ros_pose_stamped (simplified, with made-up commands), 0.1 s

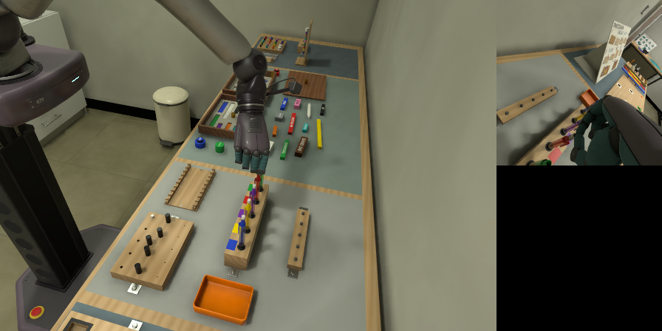R 656 18 157, 0 0 -100, 35 -94 0, 0, tips 17 39 106, 19 51 108, 6 44 69, -10 41 61, -21 40 56. Base. Camera 752 -544 649, -16 75 -64, 97 25 5
pose: {position: {x: 0.6558, y: 0.0183, z: 0.1571}, orientation: {x: -0.984, y: -0.178, z: 0.000, w: 0.001}}
gripper: {position: 0.0000}
thumb: {thumb_x: 0.0174, thumb_y: 0.0393, thumb_z: 0.1061}
index: {index_x: 0.0193, index_y: 0.0506, index_z: 0.1076}
middle: {middle_x: 0.0060, middle_y: 0.0436, middle_z: 0.0688}
ring: {ring_x: -0.0095, ring_y: 0.0409, ring_z: 0.0615}
little: {little_x: -0.0213, little_y: 0.0402, little_z: 0.0556}
base: {forward: 0.0000, left: 0.0000, turn_left: 0.000}

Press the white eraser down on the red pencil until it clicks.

pose: {position: {x: 0.6579, y: 0.0196, z: 0.1416}, orientation: {x: -0.984, y: -0.178, z: 0.000, w: 0.001}}
gripper: {position: 0.0003}
thumb: {thumb_x: 0.0184, thumb_y: 0.0411, thumb_z: 0.1050}
index: {index_x: 0.0200, index_y: 0.0482, index_z: 0.1062}
middle: {middle_x: 0.0060, middle_y: 0.0435, middle_z: 0.0690}
ring: {ring_x: -0.0105, ring_y: 0.0413, ring_z: 0.0610}
little: {little_x: -0.0213, little_y: 0.0401, little_z: 0.0546}
base: {forward: 0.0000, left: -0.0001, turn_left: 0.000}
